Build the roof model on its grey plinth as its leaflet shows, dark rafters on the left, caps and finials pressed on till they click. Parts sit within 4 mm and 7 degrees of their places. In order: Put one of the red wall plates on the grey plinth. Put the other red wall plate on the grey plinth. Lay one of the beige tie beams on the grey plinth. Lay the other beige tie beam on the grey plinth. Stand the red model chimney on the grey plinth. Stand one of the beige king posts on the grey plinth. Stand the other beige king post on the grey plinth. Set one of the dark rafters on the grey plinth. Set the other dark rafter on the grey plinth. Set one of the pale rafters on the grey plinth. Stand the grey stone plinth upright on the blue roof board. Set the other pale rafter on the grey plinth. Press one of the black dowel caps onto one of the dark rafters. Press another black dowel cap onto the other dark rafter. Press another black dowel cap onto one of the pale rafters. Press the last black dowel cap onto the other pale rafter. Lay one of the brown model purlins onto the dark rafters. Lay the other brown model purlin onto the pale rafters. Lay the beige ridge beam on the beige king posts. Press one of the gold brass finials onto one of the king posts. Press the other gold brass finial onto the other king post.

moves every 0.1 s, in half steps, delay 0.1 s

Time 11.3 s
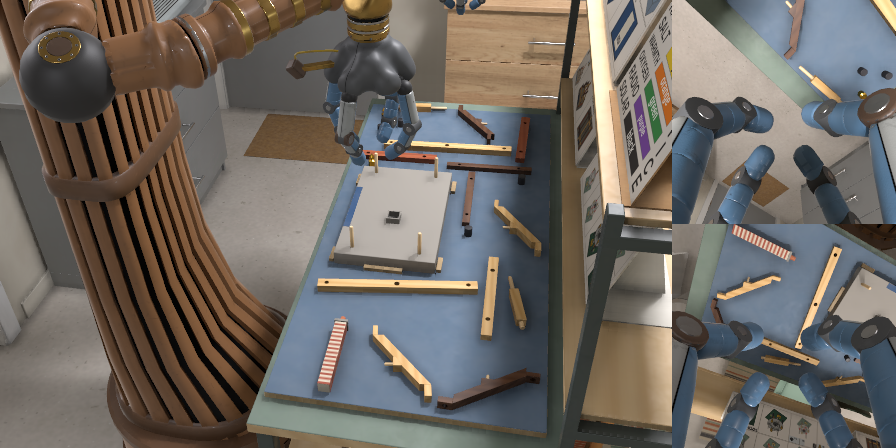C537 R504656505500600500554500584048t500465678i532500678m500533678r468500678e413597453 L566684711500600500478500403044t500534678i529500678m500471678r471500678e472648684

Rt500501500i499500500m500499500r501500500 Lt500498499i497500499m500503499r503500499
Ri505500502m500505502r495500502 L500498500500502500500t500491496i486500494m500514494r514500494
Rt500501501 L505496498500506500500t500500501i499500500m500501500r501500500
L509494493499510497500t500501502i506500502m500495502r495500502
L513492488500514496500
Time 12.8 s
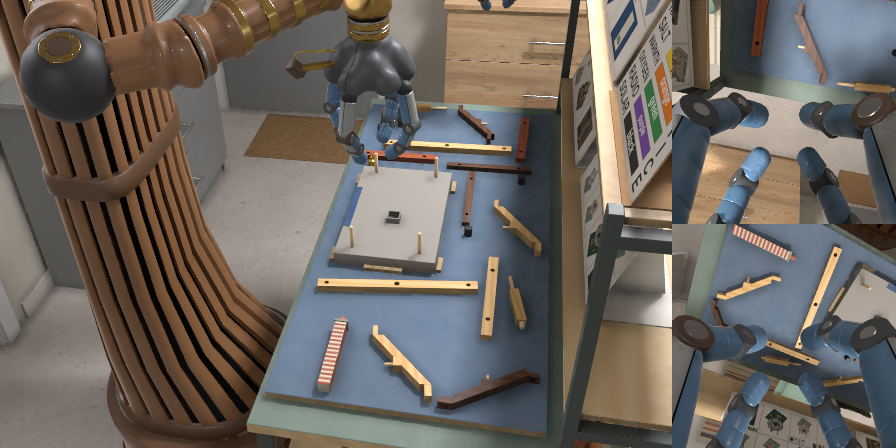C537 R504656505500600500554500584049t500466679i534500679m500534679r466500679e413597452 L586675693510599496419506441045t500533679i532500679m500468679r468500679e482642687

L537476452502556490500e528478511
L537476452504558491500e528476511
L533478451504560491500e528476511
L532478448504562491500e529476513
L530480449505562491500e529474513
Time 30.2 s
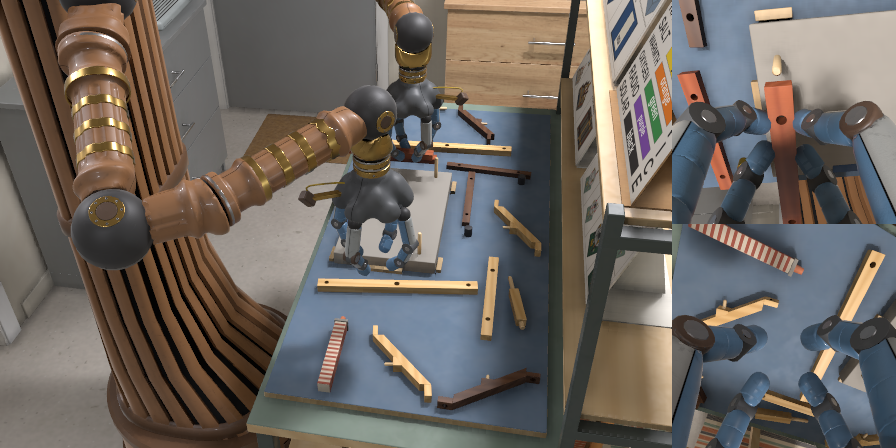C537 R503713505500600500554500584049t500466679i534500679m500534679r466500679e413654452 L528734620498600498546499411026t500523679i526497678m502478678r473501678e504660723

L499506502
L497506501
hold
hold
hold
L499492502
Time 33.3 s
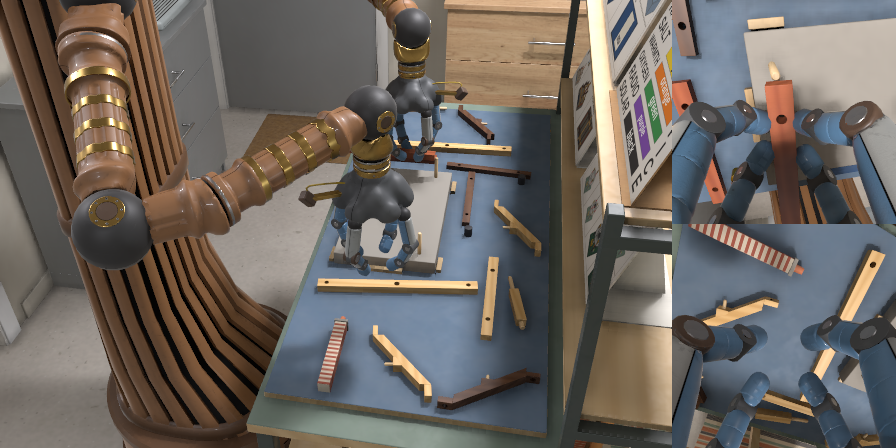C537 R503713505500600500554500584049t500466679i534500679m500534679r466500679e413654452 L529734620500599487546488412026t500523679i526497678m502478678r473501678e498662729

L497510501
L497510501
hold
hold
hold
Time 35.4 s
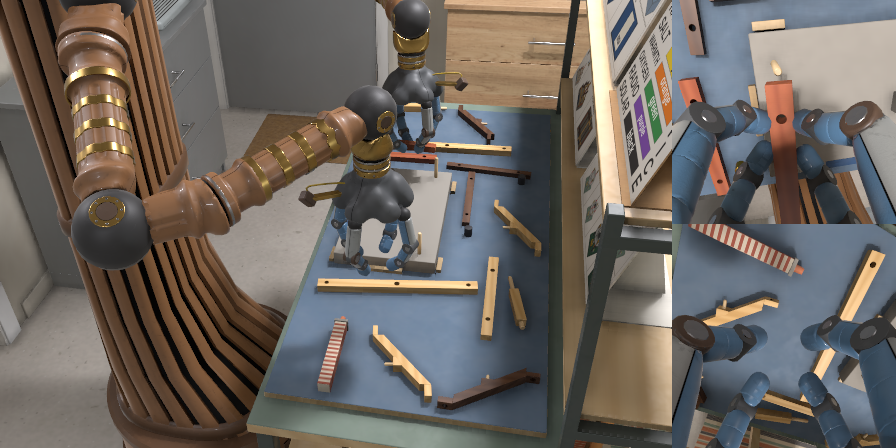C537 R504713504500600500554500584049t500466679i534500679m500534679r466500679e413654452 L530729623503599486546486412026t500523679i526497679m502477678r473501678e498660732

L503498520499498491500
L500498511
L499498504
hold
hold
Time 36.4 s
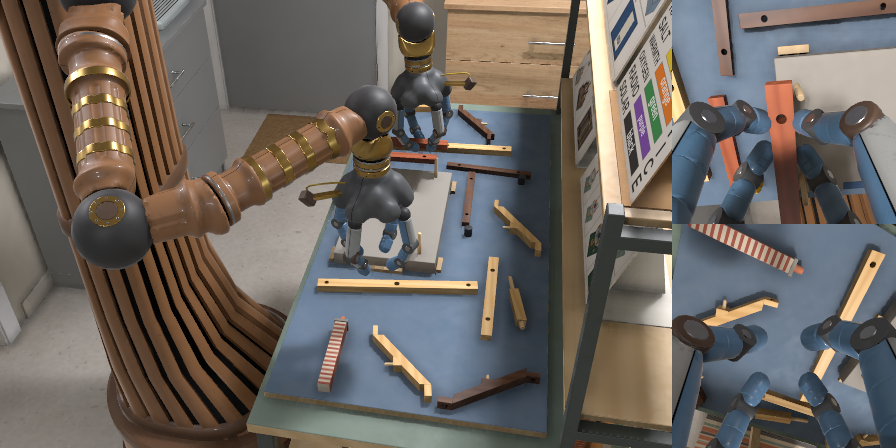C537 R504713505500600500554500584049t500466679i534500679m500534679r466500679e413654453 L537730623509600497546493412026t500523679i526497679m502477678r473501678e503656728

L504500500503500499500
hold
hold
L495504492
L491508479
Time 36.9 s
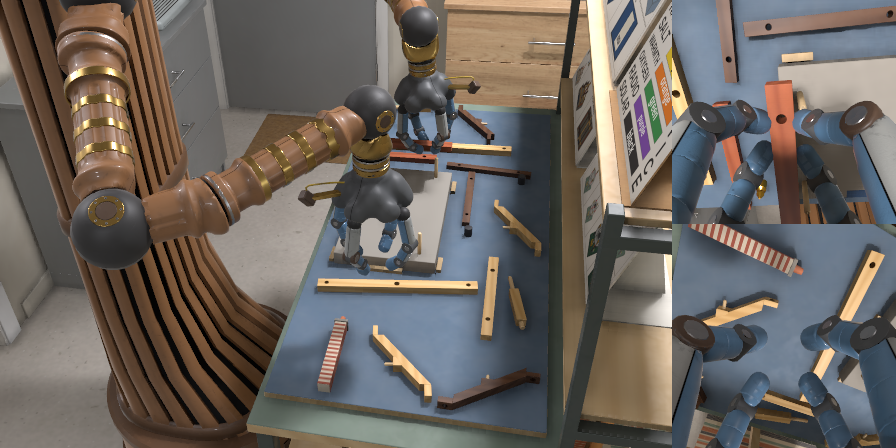C537 R503713505500600500554500584049t500466679i534500679m500534679r466500679e413654452 L538731622509600500546496411026t500523679i526497679m502477678r473501678e506656723

L489508479
L491506484498500499500
L495504492
L496504499
L499504504
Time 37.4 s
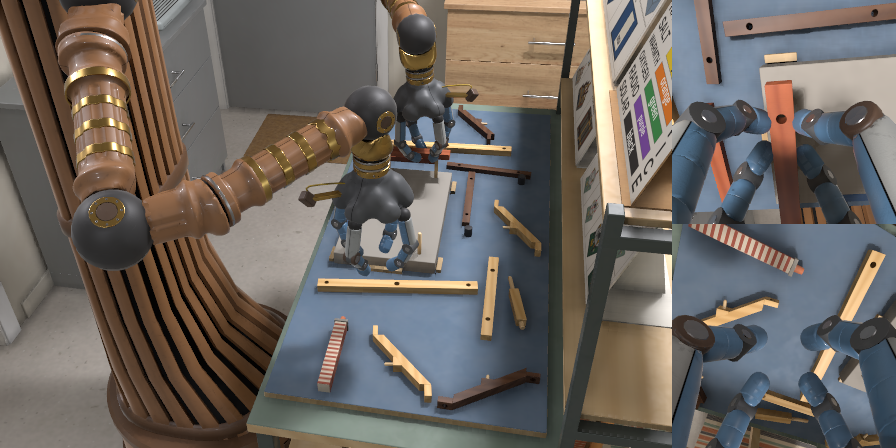C537 R503713504500600500554500584049t500466679i534500679m500534679r466500679e413654452 L537733618510600499546495411026t500523679i526497679m502477678r473501678e507657720

L499506504
L499508502
L498508499
hold
hold
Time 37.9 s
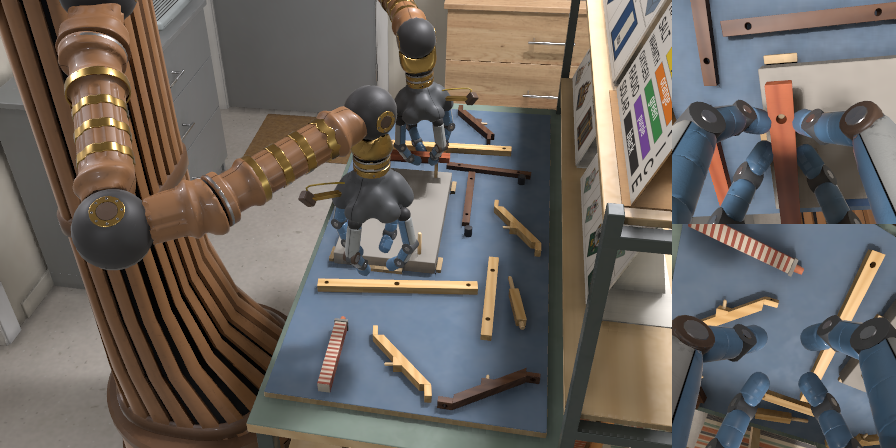C537 R503713504500600500554500584049t500466679i534500679m500534679r466500679e413654452 L537735618510600499546495411026t500523679i526497679m502477678r473501678e507658720

hold
L499512504
L499528504
L497534501e492520493
L497532501e492520493
L499530502e494516493
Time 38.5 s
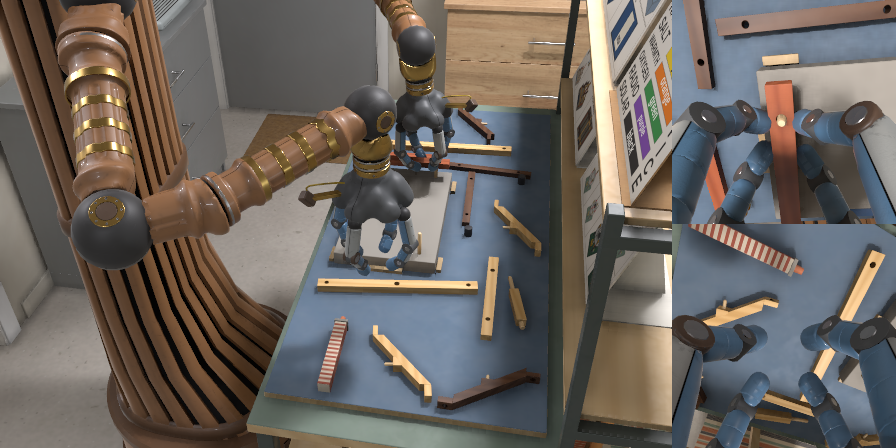C537 R503713505500600500554500584049t500466679i534500679m500534679r466500679e413654452 L537741618509600499546495411026t500523679i526497679m502477678r473501678e505662720

L499530502
L497520501
L497508501t501494497i494504497m496506497r504496498
Lt500498499i498502499m498502499r501499500
Lt500501500i501500500m500499500r499500500
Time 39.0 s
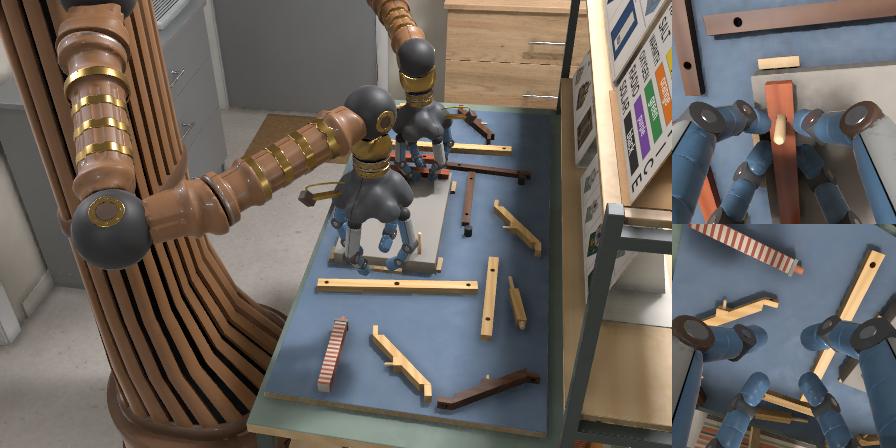C537 R503713505500600500554500584049t500466679i534500679m500534679r466500679e413654452 L537746618509600499546495411026t500523679i526497679m503478678r473501677e504663719

L499504502t500501500r498500501
Lt500502500i502501500m499497501r497500501
Lt500502500i502501500m499496501r495500501
Lt500507500i506501500m498491501r491499502
Lt500507500i507502500m497489502r488499502
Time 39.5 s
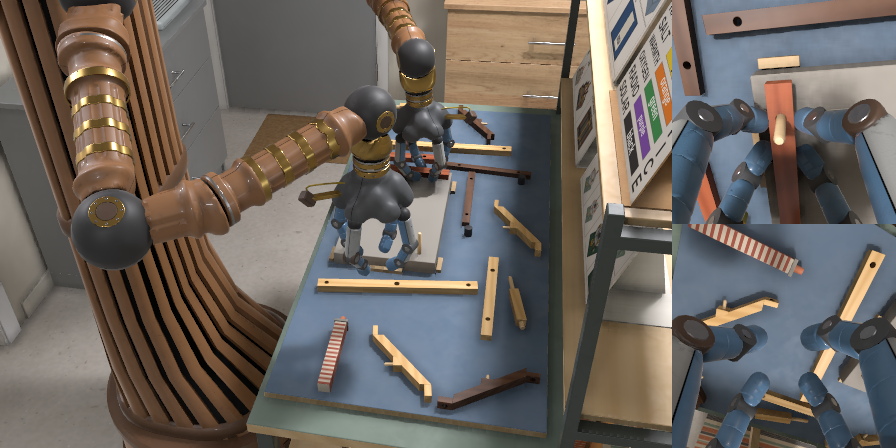C537 R503713505500600500554500584049t500466679i534500679m500534679r466500679e413654452 L537746618509600499546495411030t500526679i529497679m503477677r473501677e504663719

Li505502500m497488502r487499503
Lt500502500i500502500m496488503r486499504
Lm497489503r486499504
Lm497490503r486499504
Lm498491503r487499504
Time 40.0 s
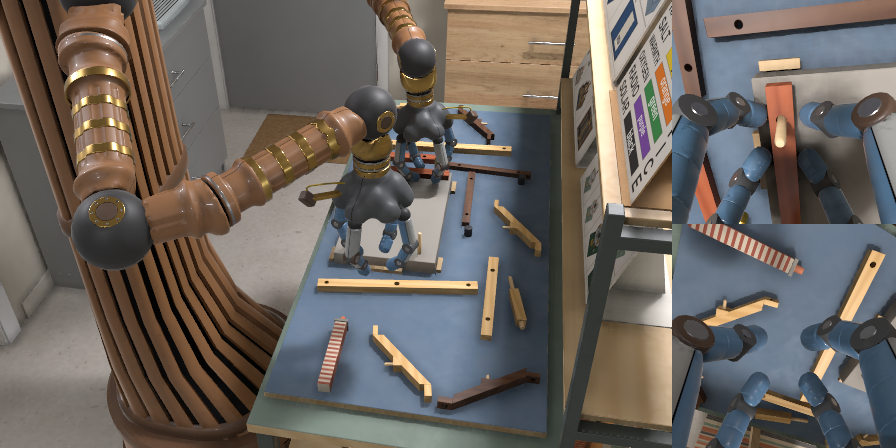C537 R503713504500600500554500584049t500466679i534500679m500534679r466500679e413654452 L537746618510600499546495411045t500533679i532499679m500468677r466500677e504663719

Lm498491503r487499504
Lr487499505
L495500502m499492503r487499505
L495478502
L493450506m500495503r488499505
L487426523499498502500m501504500r501500500
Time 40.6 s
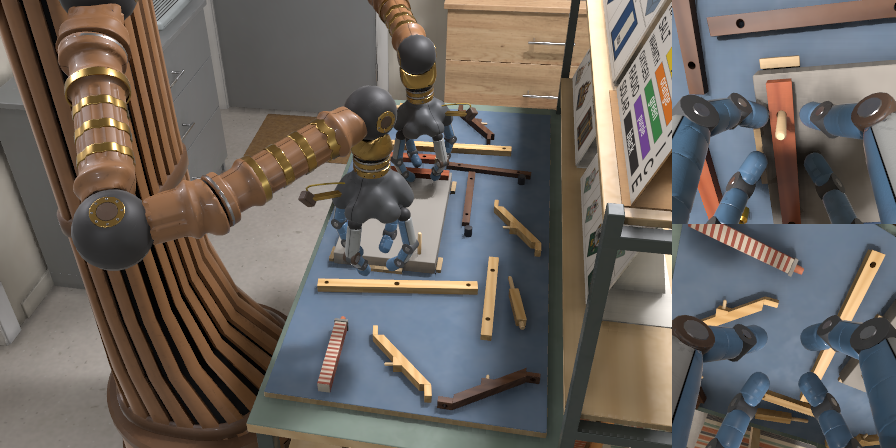C537 R504713505500600500554500584049t500466679i534500679m500534679r466500679e413654452 L537741619510600499546495411053t500533679i532500679m499460681r453499682e505661720

L477420549500494504500m501507499r510501498
L465446583499492508500m501507498r513501497
L454482605500492511500r511501497
L454516607500490511500r507500499e429502580
L461538592501492509500e431510564
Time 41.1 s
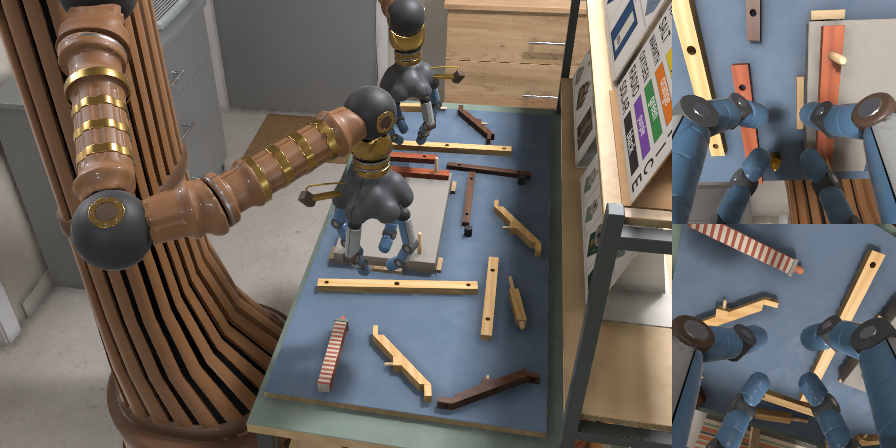C537 R503713505500600500554500584049t500466679i534500679m500534679r466500679e413654452 L529730637504600499551497414046t500533679i532500679m500467679r466500679e498656735

L474542565502494507500e449512539
L484534537502496505500
L492520516
hold
hold
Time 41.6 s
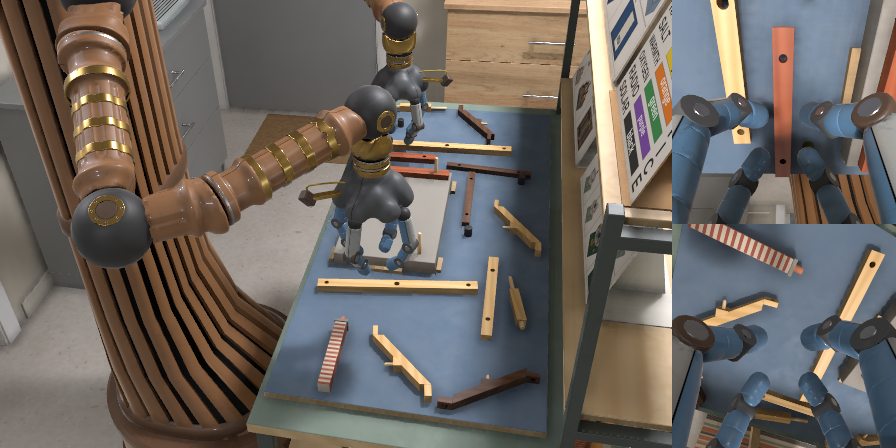C537 R504713505500600500554500584049t500466679i534500679m500534679r466500679e413653453 L523739649500600500555500416046t500533679i532500679m500467679r468500679e485658746

hold
L497520503
L497542503
L497554501500502500500
L498556499
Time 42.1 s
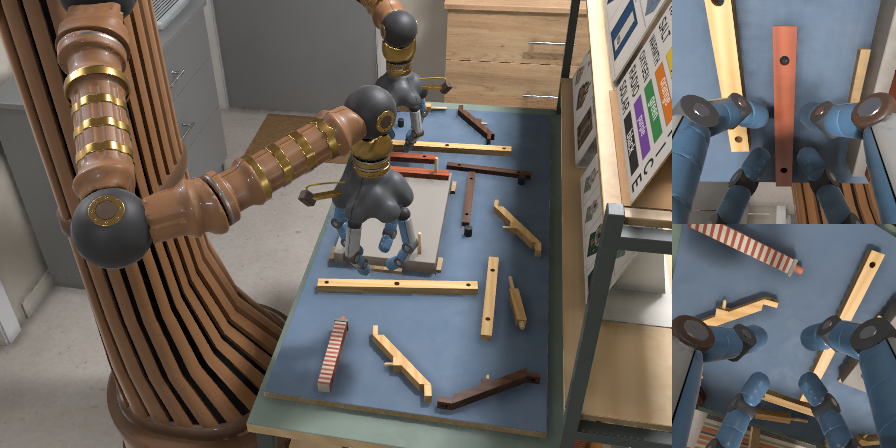C537 R503713505500600500554500584049t500466679i534500679m500534679r466500679e413653453 L523746650500600500555500416046t500533679i532500679m500467679r468500679e484661745

L498546499
L497532501
L497514501e493514495
L497504501e494510498
Lt500494500i495500500m500505500r506500500
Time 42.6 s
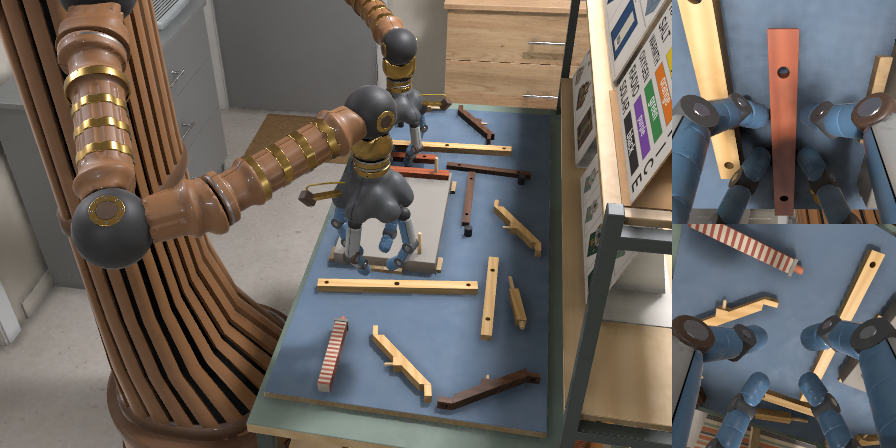C537 R503713505500600500554500584049t500466679i534500679m500534679r466500679e413653453 L523754649500600500554500416046t500533679i532500679m500467679r468500679e483664744

hold
Li495500500m500506500
Lt500494499i495500500m500506499r507500499
Lt500499500i500501500m500506500r507500499
Lm500501499r507500499
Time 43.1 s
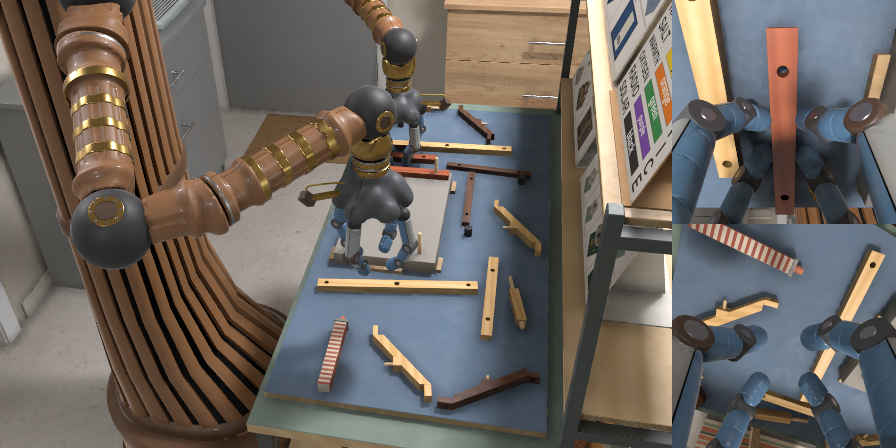C537 R503713504500600500554500584049t500466679i534500679m500534679r466500679e413653453 L523753649499600499554500416034t500526680i528499680m501473680r471500680e483664744

Lr508500498
Lt500495498i494501498m499505498r506500497
Lt500492496i489500496m499510496r510500495
Lt500492496i488500495m499511495r511500494
Li490501496m499510496r510499496
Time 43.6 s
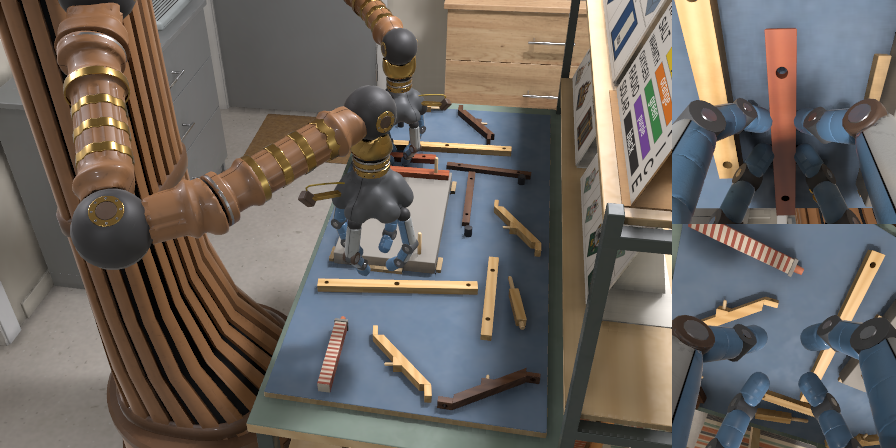C537 R503713505500600500554500584049t500466679i534500679m500534679r466500679e414654453 L523754649499600500554500416031t500525679i526499679m501475679r474501679e483664744

Lr508498497
Li492504497m497507497r507496497
Lm496507497
hold
L497486501i492505496r506495497
L498460499
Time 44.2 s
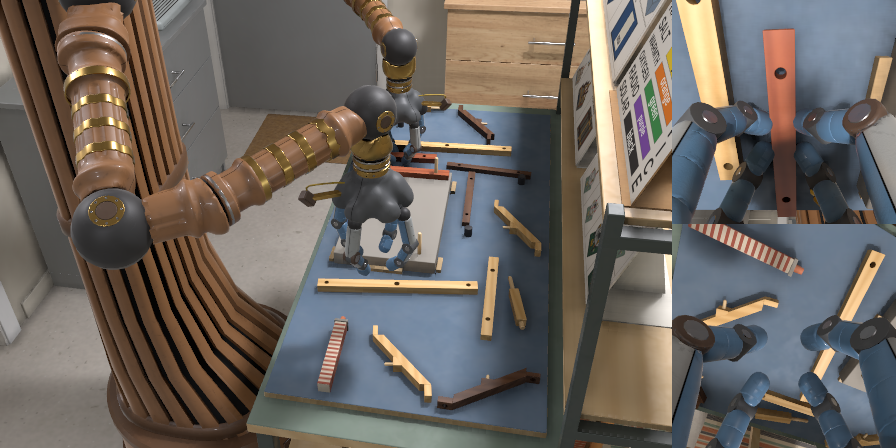C537 R503713505500600500554500584049t500466679i534500679m500534679r466500679e413653453 L523753649500600500554500416029t500525678i525497678m503477678r476502678e483664744

L497430486i492506496m495507497
L494408464
L491402439500502500500
L487408416i492507497r507494498e565492441
L485426396
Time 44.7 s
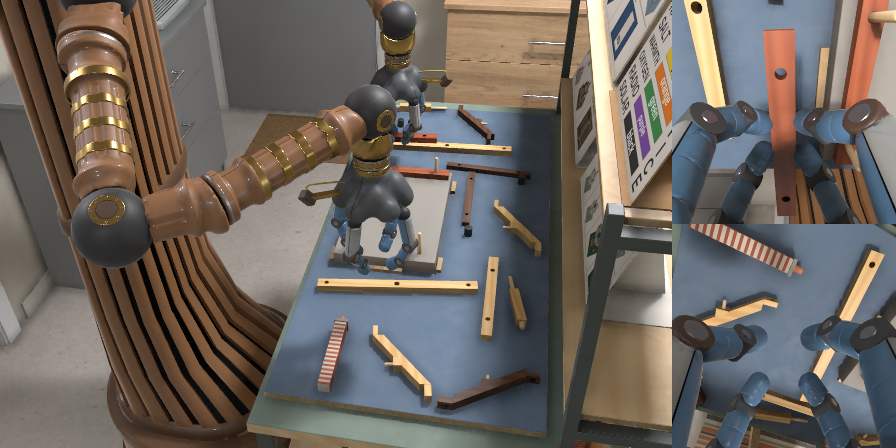C537 R503713505500600500554500584049t500466679i534500679m500534679r466500679e413653453 L522730637501600499554499416029t500525678i525498678m502476678r475502678e494658738

L484446383499502502500
L482466376
L481482373500502500500
L479492373i492507496m494508496r507494496
L479496373498502499500
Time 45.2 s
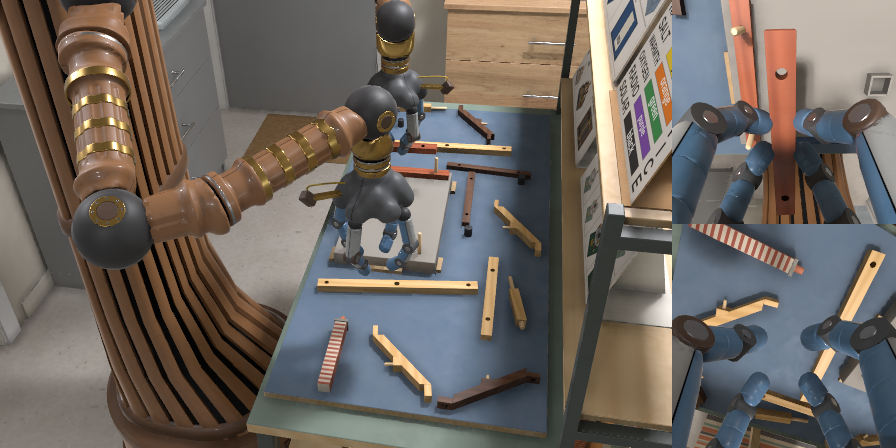C537 R504713504500600500554500584049t500466679i534500679m500534679r466500679e413653452 L518722603499600500553501415029t500525678i525498679m502476678r476501679e512660707

L481498373
L481500373498502499500
L481504373
L483506374497502497500
L483514380497502497500t501494498m493507497
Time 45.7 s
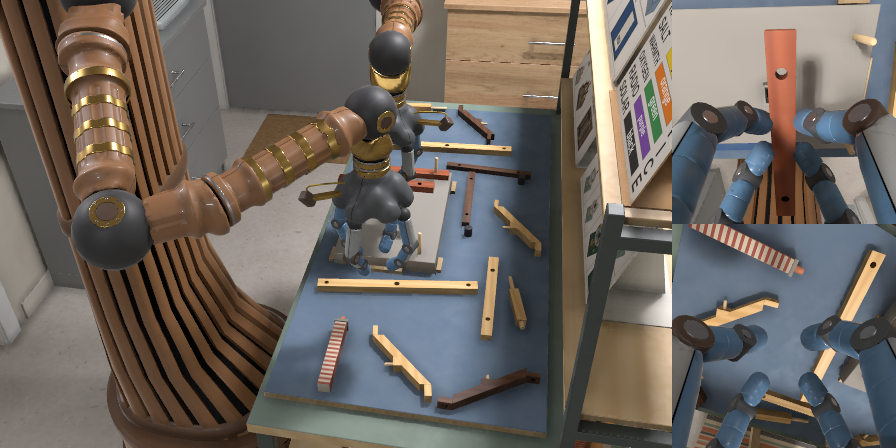C537 R503713504500600500554500584049t500466679i534500679m500534679r466500679e413653452 L513723568499600501551501414029t500525678i525498678m502476678r475501679e519660671

L485522387
L488528412
L494530449
L498524478
L500512496
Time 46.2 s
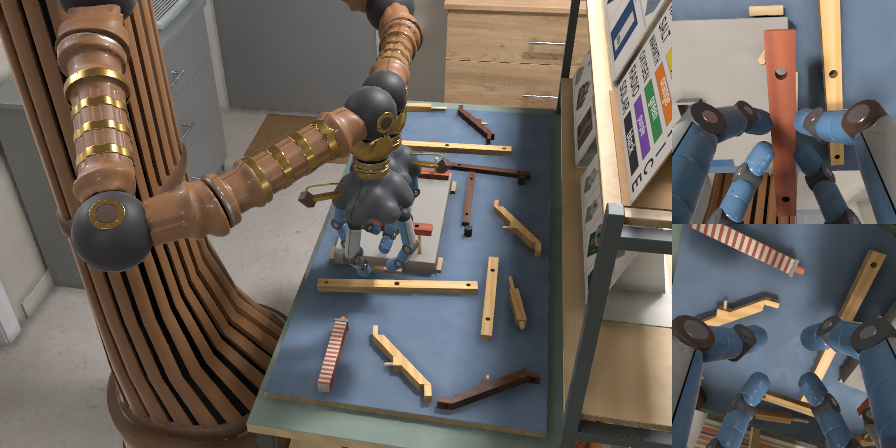C537 R503713504500600500554500584049t500466679i534500679m500534679r466500679e414653453 L511730547500600501551501414029t500525679i525498678m502476678r475501679e517661651

hold
hold
L499498502498502499500
Lt501494497
hold
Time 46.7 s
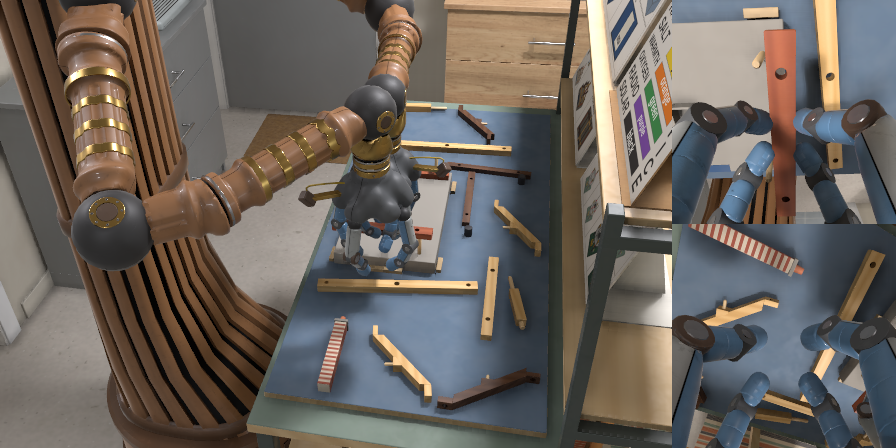C537 R503713504500600500554500584049t500466679i534500679m500534679r466500679e413653453 L511730547500600499550499413029t500525679i525498678m502476678r475501679e517661652

L500500511
L505504521500498500500
L507506526499498502500
L506506524
L502506518
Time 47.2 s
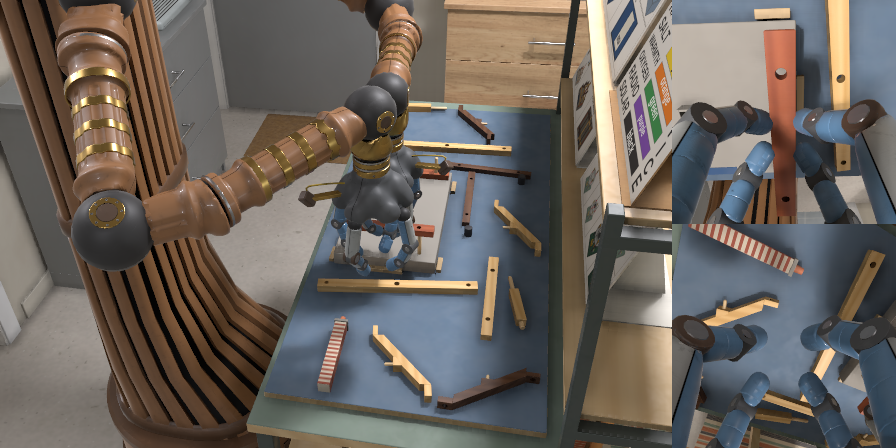C537 R503713505500600500554500584049t500466679i534500679m500534679r466500679e414653453 L512732551499600499551499414029t500524679i525498678m502476678r475501679e517663656

L501506509502500501500
L499506504
L497504501
L497506503
L499508504
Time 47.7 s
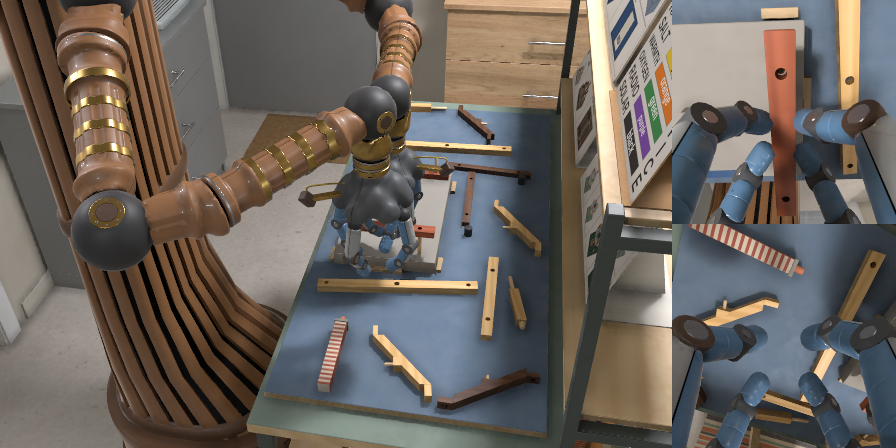C537 R503713504500600500554500584049t500466679i534500679m500534679r466500679e413653453 L512734552499600500551500414029t500524679i525498678m502476678r475501679e517663657

L499506504
hold
hold
hold
L499512502
L499526502
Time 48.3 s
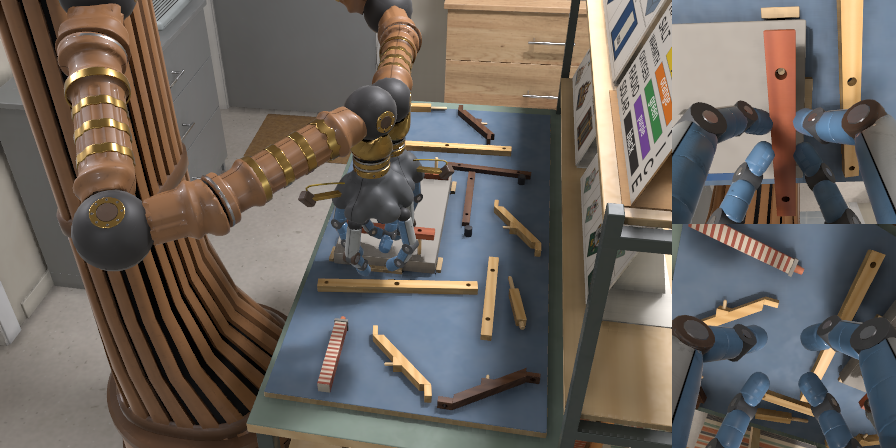C537 R503713504500600500554500584049t500466679i534500679m500534679r466500679e414653453 L512735552499600500551500414029t500524679i525498678m502476678r475501679e516664657

L497532503
L499532502
L499532502
L497530503
L497520503
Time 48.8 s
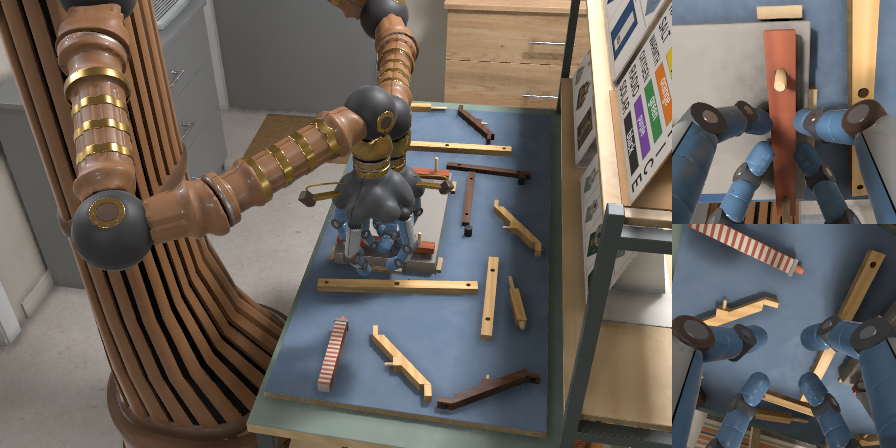C537 R503713504500600500554500584049t500466679i534500679m500534679r466500679e414653453 L512745552499600500551501414029t500524679i525498678m502476678r475501679e514668656

L499508504t501495497i494504497m496506497r505496497
Lt500498499i498502499m498502499r502498499
Lt500501500i501500500m500499500r499500500
Lt500501500i501500500m500498500r499500500
Lt500502500i502501500m499498500r498499500
L499500502t500503500i503501500m499497500r497499500
Lt500506500i506501500m499494500r494499500
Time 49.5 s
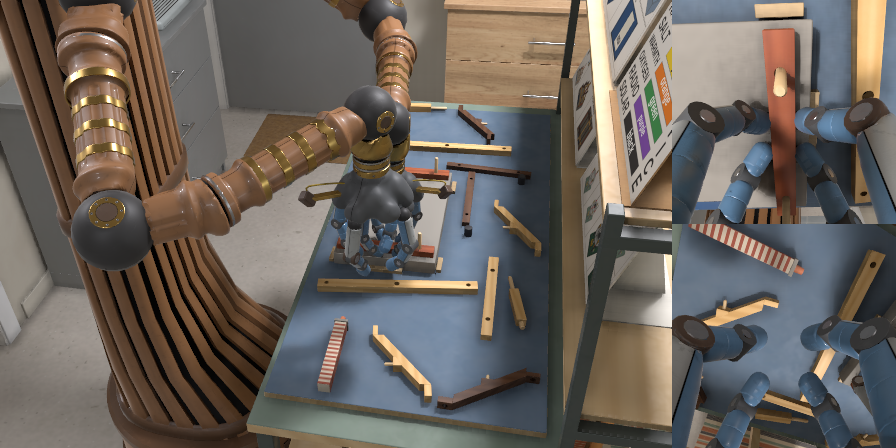C537 R503713504500600500554500584049t500466679i534500679m500534679r466500679e414653453 L512746552499600500551500414033t500526678i527497678m503474678r473502679e513668657

Lt500507500i508503500m498492500r494499500
Lt500507501i508503501m498494501
Lt500505501i505503501m498497501r498499501
Li502502501
Lt500501500i500501500m499501500r501499500
Lt500496499i494500498m499506498r506499498
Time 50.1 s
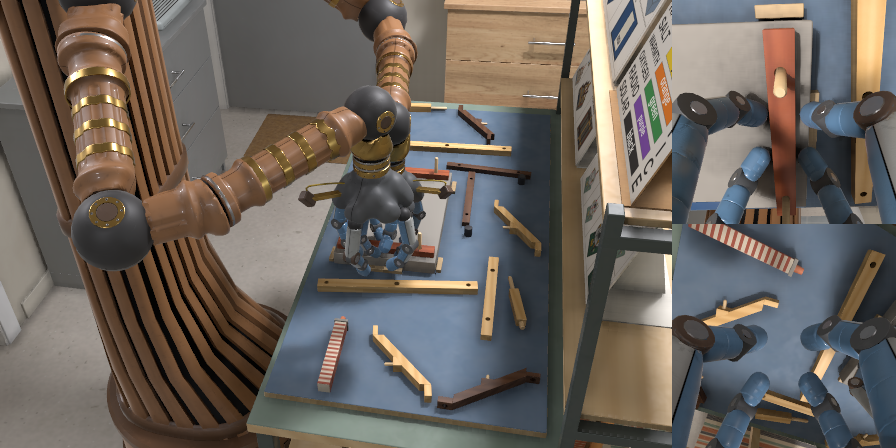C537 R503713504500600500554500584049t500466679i534500679m500534679r466500679e414653453 L512746552499600500551500414047t500534679i534500679m501468679r467501679e513668657

Lt500493497i491500496m500509496r509499496
hold
Lt500502501i502500502m500495502r496500501
R500500506500502500500t500501500i499500500m500499500r501500500 L499492502i505500503m499493503r494500502
R507516520500506500500t500504498i495500498m500495498r505500498 L499472504t500504502i505500503m499492503r493499502
